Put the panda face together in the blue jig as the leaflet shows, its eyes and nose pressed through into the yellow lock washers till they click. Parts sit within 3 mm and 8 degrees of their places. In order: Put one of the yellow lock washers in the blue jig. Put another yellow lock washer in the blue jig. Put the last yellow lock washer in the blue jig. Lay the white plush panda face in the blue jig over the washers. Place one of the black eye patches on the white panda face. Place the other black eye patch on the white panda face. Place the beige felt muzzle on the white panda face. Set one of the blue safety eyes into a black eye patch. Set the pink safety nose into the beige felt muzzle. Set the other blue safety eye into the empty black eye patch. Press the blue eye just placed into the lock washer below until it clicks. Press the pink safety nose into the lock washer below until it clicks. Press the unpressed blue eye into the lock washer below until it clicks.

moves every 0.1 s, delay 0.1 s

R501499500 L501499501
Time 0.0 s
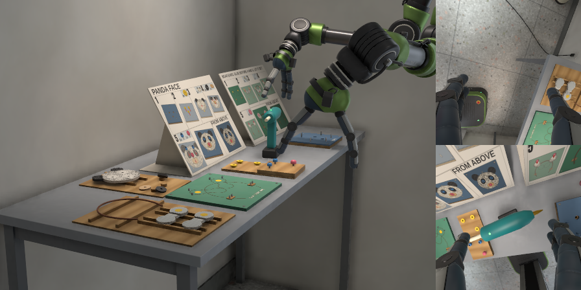C513 R544574752480598498559514579126t500425646i512574647m488574647e647523738 L545574538485599491405488528126t500575645i512426647m488426647e630525600

R508498496500500502500
R519496489499500506500
R533492481498500509500
R543486475498500512500
R548480472498501513500
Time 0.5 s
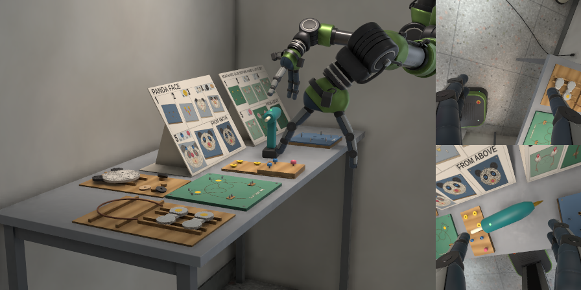C513 R551573748473596496558519579126t500425646i512574647m488574647e655526735 L545575538485599491405488528126t500575645i512426647m488426647e630525600

R549476471498501513500 L502499500
R546473473498500512500
R542472476498500511500
R536472480498500510500
R531474483498500508500
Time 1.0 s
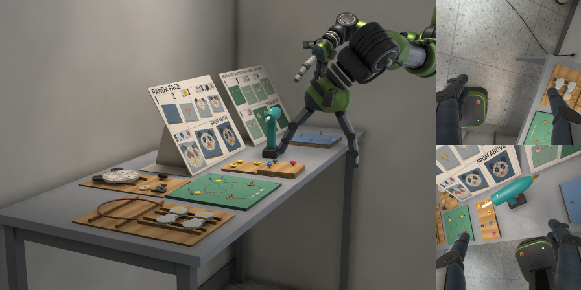C513 R570562736456590494554531578126t500425646i512574647m488574647e683529725 L545575538485599492405488528126t500575645i512426647m488426647e630525600

R526478486498500507500
R521481489499500505500
R515487493499500503500
hold
R504498500
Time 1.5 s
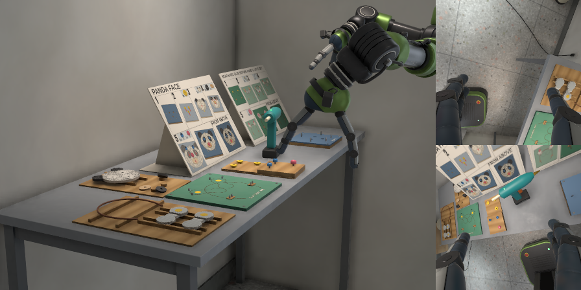C513 R580553731449586493551537577126t500425646i512574647m488574647e697527719 L545575538485599492405488528126t500575645i512426647m488426647e630525600

hold
hold
hold
R502499500
hold
B503504498
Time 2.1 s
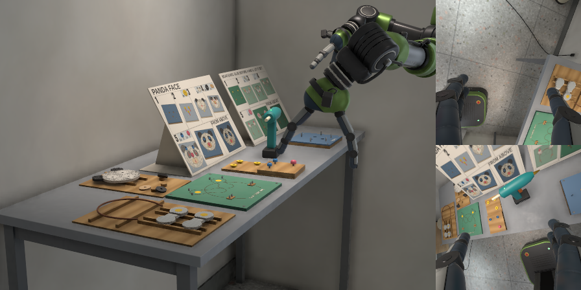C513 R580553731449586493551537577126t500425646i512574647m488574647e697527719 L545575538485599491405488528126t500575645i512426647m488426647e630525600

B508510496
B513516493
B518522490
B523529487
B527534485
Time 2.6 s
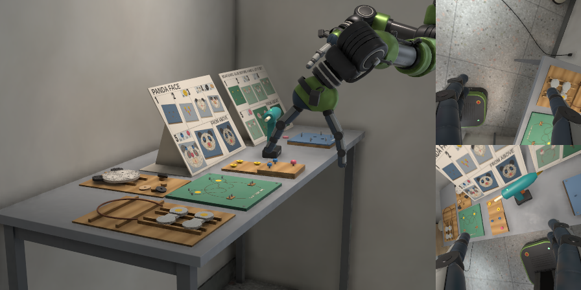C513 R576553729448585493553538576126t500425646i512574647m488574647e692527714 L537574537485598492405488530126t500575645i512426647m488426647e622525597

B531539483
B535543481
B538547479
B541550477
B543553476
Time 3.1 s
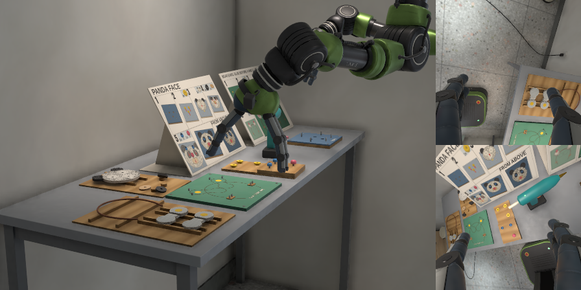C513 R557553719448585497558538572126t500425646i512574647m488574647e672527698 L505574530484599493407488536126t500575645i512426647m488426647e595525585

B545554475
B545555475
B546556475
B545556475
B544554476
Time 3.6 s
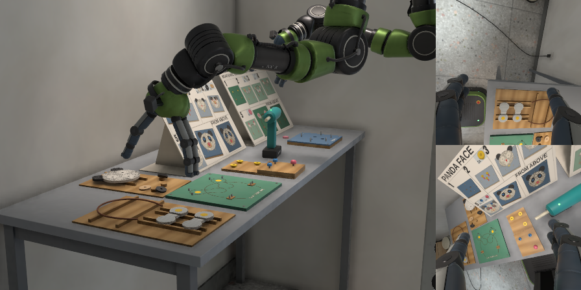C513 R530553709448586502564537567126t500425646i512574647m488574647e644527677 L462575526484599494411488544126t500575645i512426647m488426647e556525572

B542552477
R502500501500500501500 B541550478
B538547479
R502500501 B534542480
B530538483
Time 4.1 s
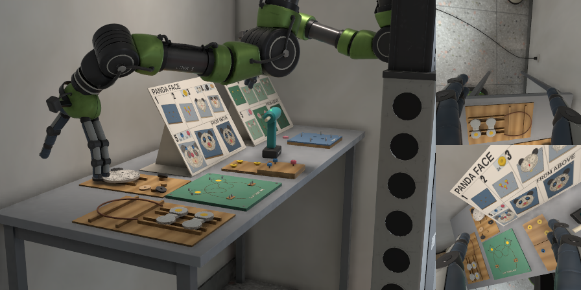C513 R507553703448585506569538562126t500425646i512574647m488574647e616527660 L425575525484599496415488551126t500575645i512426647m488426647e519525564

B527533485
B522527488
B517521490
R503499501 B512515493
B507509496
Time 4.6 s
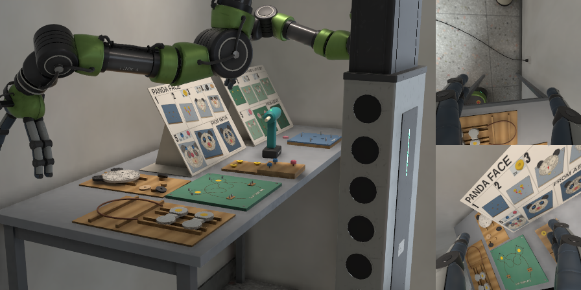C513 R489553699449585509573538557126t500425646i512574647m488574647e598527651 L396575527484599497418488556126t500575645i512426647m488426647e497525560

hold
hold
hold
hold
hold
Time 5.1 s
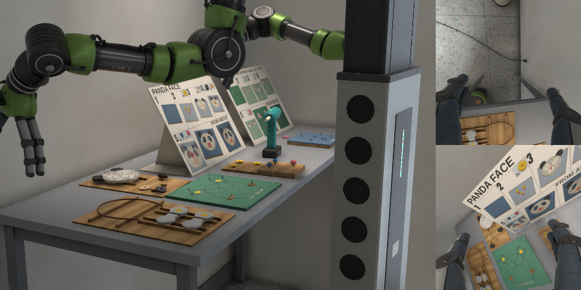C513 R488553699448585509573538557126t500425646i512574647m488574647e596527650 L394574528483599497418488557126t500575645i512426647m488426647e494525560

hold
R501502500 L501502500
R502507500e500508500 L502507500e500508500
R503515500e500516500 L503514500e500516500
R502523500e500523500 L503522500e500523500
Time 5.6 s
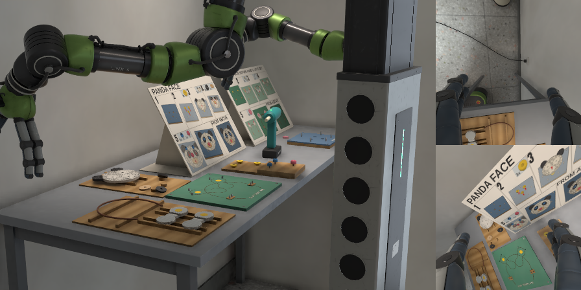C513 R488554699449585509573538557126t500425646i512574647m488574647e596527651 L393576527483599497418488557126t500575645i512426647m488426647e494526560

R502529501e500525500 L501528500e500525500
R501530501e500526500 L501530500e500526500
R501528500e500526500 L501528501e500526500
R501526500e500526500 L501525501e500526500
R502525500e500526500 L501524500e500526500
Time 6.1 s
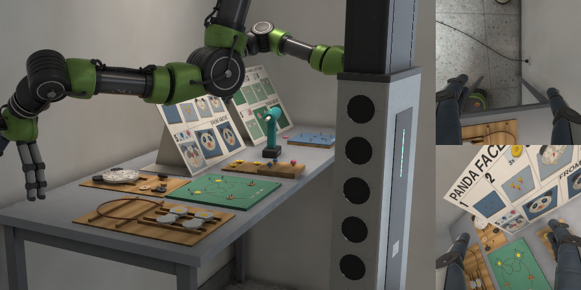C513 R488566699448585509573538557126t500425646i512574647m488574647e596538650 L394587527483599497418488557126t500575645i512426647m488426647e494536560

R502526500e500526500 L502525500e500526500
R502526500e500526500 L502525500e500526500
R501525500e500526500 L501524500e500526500
R501525500e500526500 L501524500e500526500
R501524500e500526500 L501524500e500526500
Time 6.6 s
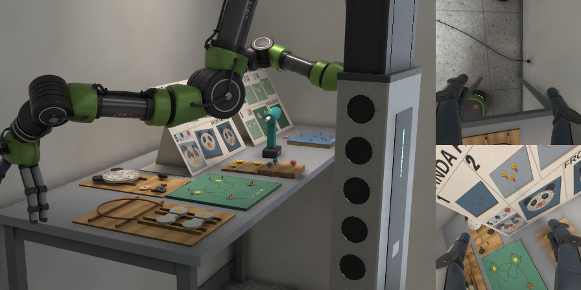C513 R488577699448585509573538557126t500425646i512574647m488574647e596549650 L394599527483599497418488557126t500575645i512426647m488426647e494548560

R501525500e500526500 L501524500e500526500
R502524500e500526500 L501523500e500526500
R502520501e499526501 L501519500e500526500
R502513501e499521501 L502513500e500521500
R501506500
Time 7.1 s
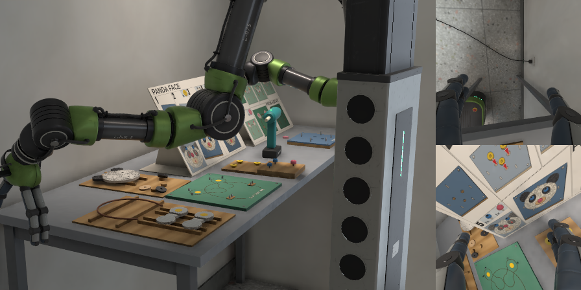C513 R488588699449585509573538557126t500425646i512574647m488574647e596560650 L394609527483599497418488557126t500575645i512426647m488426647e494559560

hold
hold
hold
hold
R502499496504494499500t500502500i500498500m500498500
R503498491508488498500t500511500i500489500m500489500
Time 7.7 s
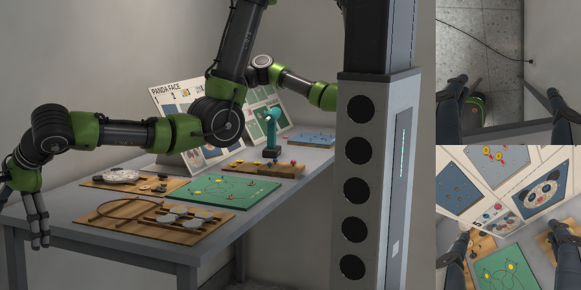C513 R488589699448585509573538557126t500425646i512574647m488574647e596563651 L394611527483599497418488557126t500575645i512426647m488426647e494562560

R504498486512483498500t500512500i500488500m500488500
R505500485513481498500t500511499i500489499m500489499
R505501484513480498500t500510499i500490499m500490499
R505502485513479498500t500511500i500489500m500489500
R505503485513479498500t500512500i500488500m500488500
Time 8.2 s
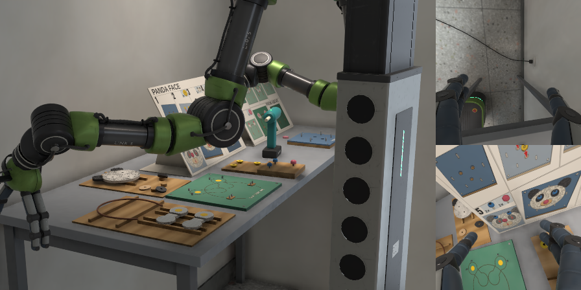C513 R489589694448585511558525577102t500440645i512559647m488559647e597563651 L394611527483599497418488557126t500575645i512426647m488426647e494562560

R506503486513479498500t500513500i500487500m500487500
R507503486513479499500t500512500i500488500m500488500
R507504486513479499500t500512500i500488500m500488500
R508504486512479499500t500512500i500488500m500488500
R508504486512478499500t500512500i500488500m500488500
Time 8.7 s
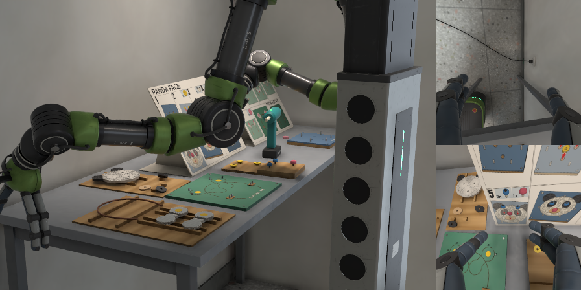C513 R491591687446584512531506595066t500458645i512541647m488541647e598563652 L394611527483599497418488557126t500575645i512426647m488426647e494562560

R509504487511478500500t500512500i500488500m500488500
R509505488511478500500t500512500i500488500m500488500
R510505488511478500500t500507498i500495499m500495499
R510506488511478501500t500502500i500498500m500498500
R512507490511478501500t500506499i500496499m500496499
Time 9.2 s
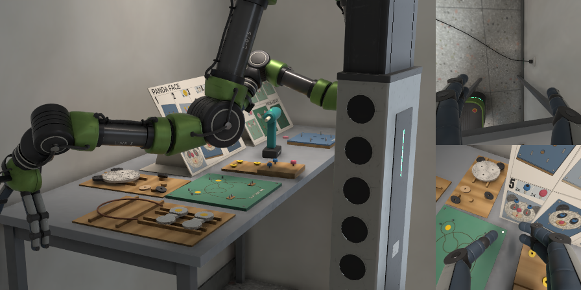C513 R494592682443582509502490600034t500474646i512525647m488525647e599563653 L394611527483599497418488557126t500575645i512426647m488426647e494562560

R513508491511478501500t500514496i500488497m500488497
R514509492511478501500t500501500i500499500m500499500
R514509493511478501500t500507498i500493499m500493499
R515510495511478501500t500493503i500504502m500504502
R516511497512478501500t500495502
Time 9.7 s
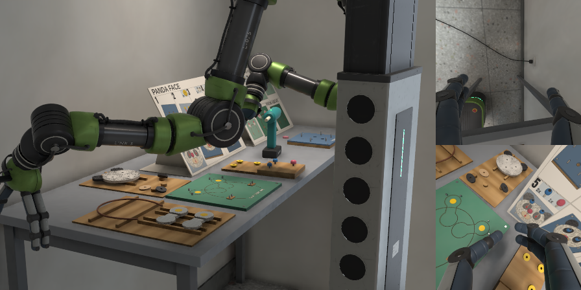C513 R499596677440580503467472590020t500482644i512519645m488519645e602562652 L394611527483599497418488557126t500575645i512426647m488426647e494562560

R517512498512479501500
R517513500512479501500
R517512501512479500500
R517512502512478500500
R516511503512478500500
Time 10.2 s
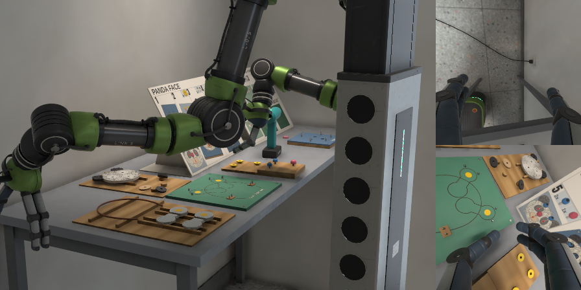C513 R506602677438579497441457568027t500477645i512521647m488521647e605561650 L394611527483599497418488557126t500575645i512426647m488426647e494562560

R515510504512478500500
R514508505512479500500
R513507505512479500500
R512505505512479499500
R510503506512478499500
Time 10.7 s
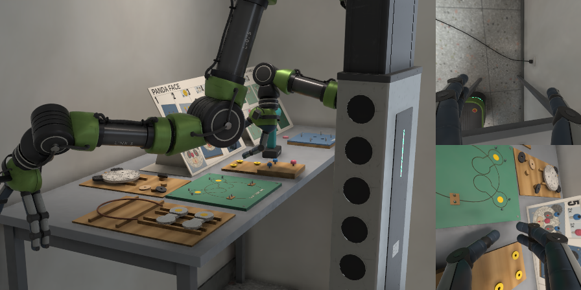C513 R512606678440579491424447537027t500477646i512521647m488521647e607560648 L394611527483599497418488557126t500575645i512426647m488426647e494562560

R508501506511478498500
R507500506511478498500
R506499506511478498500
R506499506511478498500
R505497507511478497500
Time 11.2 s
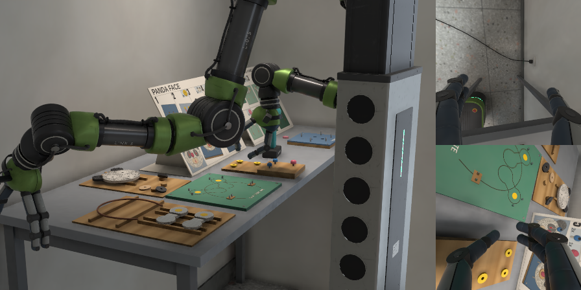C513 R515607680446583485416445500027t500477646i512521647m488521647e607560650 L394611527483599497418488557126t500575645i512426647m488426647e494562560

R505496507511478497500
R505495508510478496500
R504495508510478496500
R504495508510478496500
R504495508510478496500
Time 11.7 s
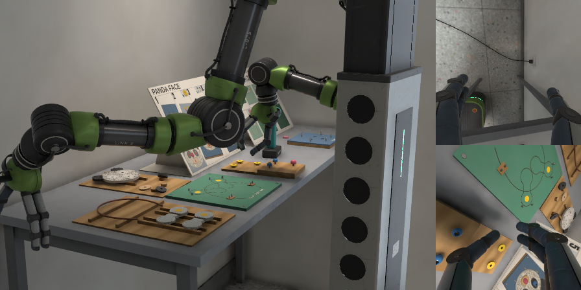C513 R517605684455588482420452464027t500477646i512521647m488521647e605561652 L394611527483599497418488557126t500575645i512426647m488426647e494562560

R504495509510478496500
R504494510510478496500
R503494511510478495500
R504495511510478495500
R504496512509478495500
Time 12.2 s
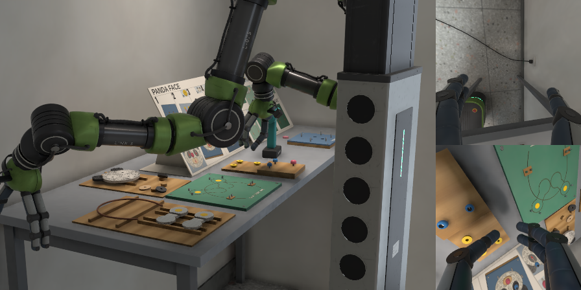C513 R519603688467593482435464433027t500477646i512521647m488521647e604562654 L394611527483599497418488557126t500575645i512426647m488426647e494562560

R505497512509477495500
R505498513509477495500
R506499513509477495500
R507501514509478495500
R508502515509478495500
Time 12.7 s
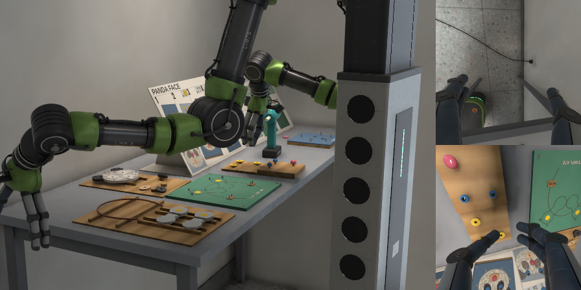C513 R520602693480597486461479410027t500477646i512521647m488521647e603562655 L394611527483599497418488557126t500575645i512426647m488426647e494562560

R508504516509478495500
R508506517509478495500
R508507517509477495500
R508509517509477495500
R508512517509478495500
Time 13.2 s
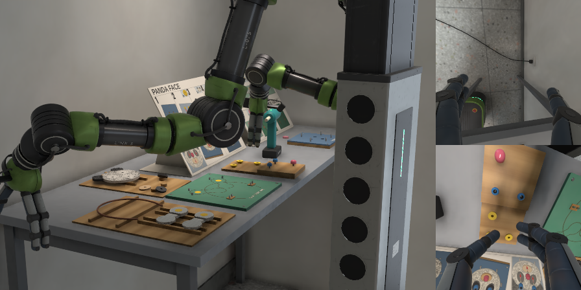C513 R523604700492599494492494401027t500477646i512521647m488521647e605561653 L394611527483599497418488557126t500575645i512426647m488426647e494562560

R508515517509479496500
R507518515508482497500
R507520511506485498500
R505515506504491499500
hold
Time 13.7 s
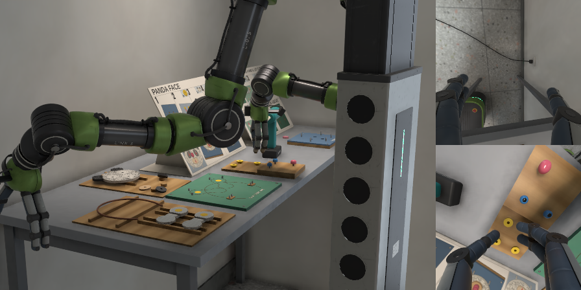C513 R526611707498600505522505403027t500477646i512521647m488521647e609560650 L394611527483599497418488557126t500575645i512426647m488426647e494562560

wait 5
R502499500
hold
hold
hold
hold
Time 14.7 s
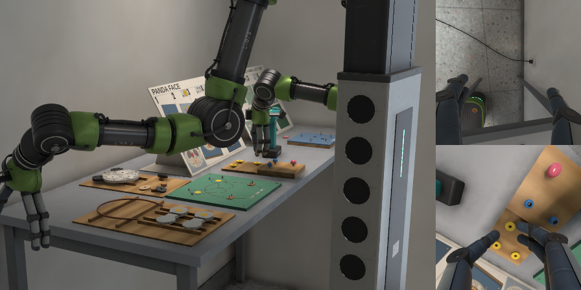C513 R527613708498600507525507404027t500477646i512521647m488521647e610559649 L394611527483599497418488557126t500575645i512426647m488426647e494562560

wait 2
R500507500
R499513499
R498517499
R499516499
R500513499
R501509500
